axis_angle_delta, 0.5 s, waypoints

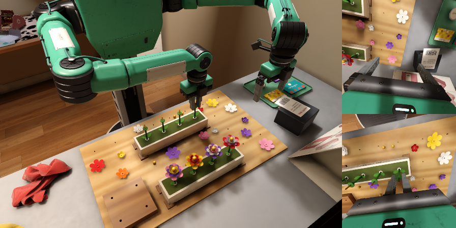R 486 108 128, 0 0 -100, -1 100 0, 17. L 634 316 206, 0 0 -100, 0 100 0, 110. Base. Camera 1005 -261 709, -64 32 -70, 49 87 -5

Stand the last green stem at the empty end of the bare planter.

right position: -0.1 0.0 0.0; gripper: 3.2
left position: 0.0 0.0 0.0; rotation: 0.76 -0.65 0.01 0.1
base: 0.0 0.0 0.0
